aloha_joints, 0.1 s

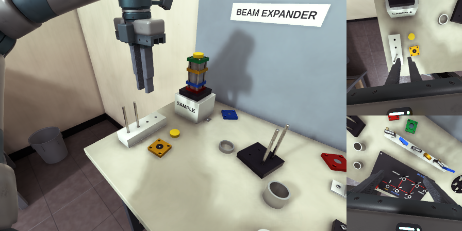R joints 6 133 21 117 140 -90 34, 365 -373 240, 0 0 -100, 0 -100 0, 128. L joints 126 49 -93 106 -60 105 -138, 503 277 195, 0 -1 -100, -31 -95 1, 23. Torso joints 514. Base. Head 23 35. Camera 135 34 396, 76 32 -57, 39 -92 0
[2.202, 0.862, -1.631, 1.853, -1.046, 1.838, -2.404, 0.18, 0.101, 2.328, 0.370, 2.046, 2.451, -1.572, 0.586, 1.00, 0.514, 0.000, 0.000, 0.000, 0.402, 0.605]

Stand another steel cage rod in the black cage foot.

[2.191, 0.953, -1.662, 1.883, -1.100, 1.845, -2.526, 0.18, 0.099, 2.329, 0.370, 2.044, 2.451, -1.573, 0.585, 1.00, 0.513, 0.000, 0.000, 0.000, 0.401, 0.605]
